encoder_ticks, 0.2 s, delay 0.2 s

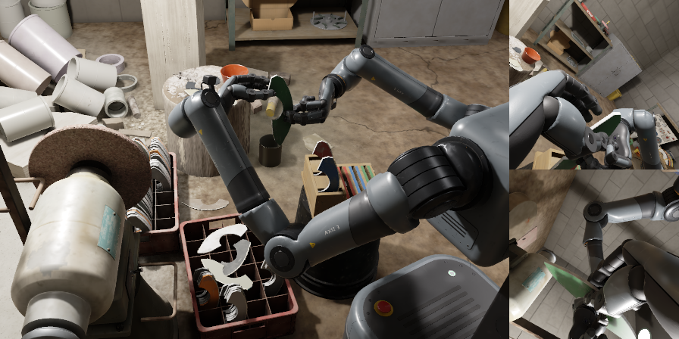R joints 46 12 -29 85 113 -71 -150, 525 196 632, 26 96 -7, -97 26 -1, 0, tips 17 40 123, 24 54 124, 6 54 124, -14 43 57. L joints 20 33 22 100 107 -87 41, 550 247 704, -30 -95 -9, -95 30 8, 26, tips 17 -25 123, 25 -68 125, 6 -68 125, -15 -69 121. Torso joints 232. Base. Camera -305 760 1302, 66 -38 -65, -48 -88 2
2572,2188,1718,3013,3332,1242,343,0,17,40,123,24,54,124,6,54,124,-14,43,57,2278,2429,2300,3181,3267,1062,2510,26,17,-25,123,25,-68,125,6,-68,125,-15,-69,121,232,0,0,2048

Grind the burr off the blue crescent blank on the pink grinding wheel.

2496,2303,1731,3185,3332,1284,493,0,22,74,105,22,34,115,6,38,115,-13,43,56,2232,2419,2275,3180,3238,1043,2418,26,17,-24,124,25,-68,125,6,-68,125,-15,-69,121,233,0,0,2048
